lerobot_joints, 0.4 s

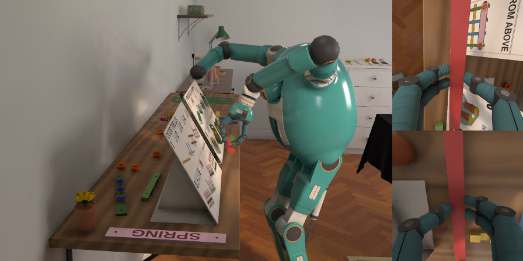R joints 84 74 -81 111 -93 71 -21, 448 -259 54, 5 3 -100, -22 -98 -4, 16, tips 0 -17 144, 12 16 146, -12 16 146. L joints 113 93 -115 136 -118 57 64, 416 314 113, 41 6 -91, 89 -21 39, 16, tips 0 16 144, 12 -17 146, -12 -17 146. Torso joints 469. Base. Camera 795 1823 582, -16 -95 -27, -99 17 1
{"right_j1.pos": 83.6, "right_j2.pos": 73.9, "right_j3.pos": -81.0, "right_j4.pos": 110.8, "right_j5.pos": -93.4, "right_j6.pos": 70.7, "right_j7.pos": -21.3, "right_grip.pos": 13, "right_thumb_x.pos": 0.0, "right_thumb_y.pos": -16.8, "right_thumb_z.pos": 144.2, "right_index_x.pos": 11.5, "right_index_y.pos": 16.4, "right_index_z.pos": 145.8, "right_middle_x.pos": -11.5, "right_middle_y.pos": 16.4, "right_middle_z.pos": 145.8, "left_j1.pos": 112.6, "left_j2.pos": 92.8, "left_j3.pos": -115.3, "left_j4.pos": 136.2, "left_j5.pos": -118.5, "left_j6.pos": 57.4, "left_j7.pos": 64.2, "left_grip.pos": 13, "left_thumb_x.pos": 0.0, "left_thumb_y.pos": 15.9, "left_thumb_z.pos": 144.3, "left_index_x.pos": 11.5, "left_index_y.pos": -17.3, "left_index_z.pos": 145.9, "left_middle_x.pos": -11.5, "left_middle_y.pos": -17.2, "left_middle_z.pos": 145.9, "t1.pos": 468.7, "forward.pos": 0.0, "left.pos": 0.0, "turn_left.pos": 0.0}

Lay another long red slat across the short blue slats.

{"right_j1.pos": 81.2, "right_j2.pos": 86.7, "right_j3.pos": -79.1, "right_j4.pos": 124.9, "right_j5.pos": -105.0, "right_j6.pos": 68.1, "right_j7.pos": 9.2, "right_grip.pos": 1, "right_thumb_x.pos": 0.0, "right_thumb_y.pos": 5.1, "right_thumb_z.pos": 133.8, "right_index_x.pos": 11.5, "right_index_y.pos": -2.4, "right_index_z.pos": 138.1, "right_middle_x.pos": -11.5, "right_middle_y.pos": -2.5, "right_middle_z.pos": 138.0, "left_j1.pos": 112.6, "left_j2.pos": 92.8, "left_j3.pos": -115.4, "left_j4.pos": 136.2, "left_j5.pos": -118.5, "left_j6.pos": 57.4, "left_j7.pos": 64.1, "left_grip.pos": 1, "left_thumb_x.pos": 0.0, "left_thumb_y.pos": -3.2, "left_thumb_z.pos": 135.3, "left_index_x.pos": 11.5, "left_index_y.pos": -0.4, "left_index_z.pos": 138.9, "left_middle_x.pos": -11.5, "left_middle_y.pos": -0.3, "left_middle_z.pos": 139.0, "t1.pos": 468.7, "forward.pos": 0.0, "left.pos": 0.0, "turn_left.pos": 0.0}
